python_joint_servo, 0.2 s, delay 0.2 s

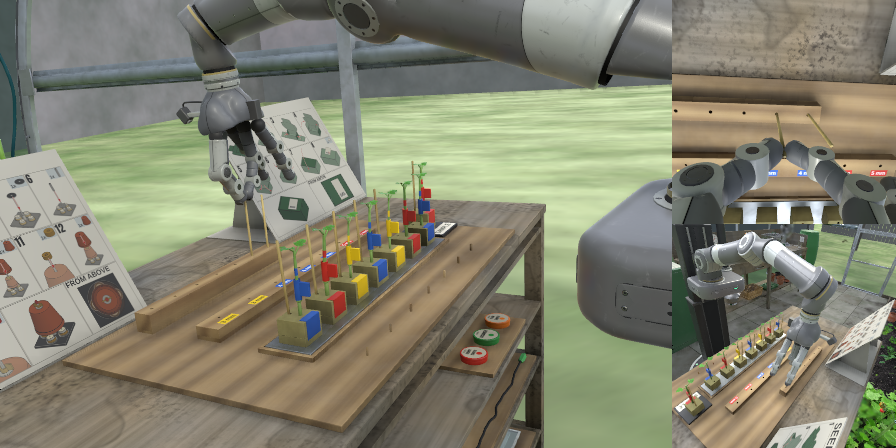R joints -9 67 -41 38 2 101 34, 808 -61 159, -2 -8 -100, 18 -98 7, 0, tips 0 -13 176, 30 106 171, 0 10 178, -30 105 171. Torso joints 813. Camera -17 679 381, 62 -74 -26, -78 -62 -8
arm.servo_j([-0.165, 1.162, -0.721, 0.655, 0.027, 1.770, 0.598])
arm.gripper.move(0.000)
arm.move_thumb(0.000, -0.013, 0.176)
arm.move_index(0.030, 0.106, 0.171)
arm.move_middle(0.000, 0.010, 0.178)
arm.move_ring(-0.030, 0.105, 0.171)
torso.move(0.813)

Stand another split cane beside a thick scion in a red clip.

arm.servo_j([-0.159, 1.157, -0.724, 0.634, 0.013, 1.801, 0.587])
arm.move_thumb(0.000, -0.009, 0.175)
arm.move_index(0.030, 0.107, 0.170)
arm.move_middle(0.000, 0.004, 0.176)
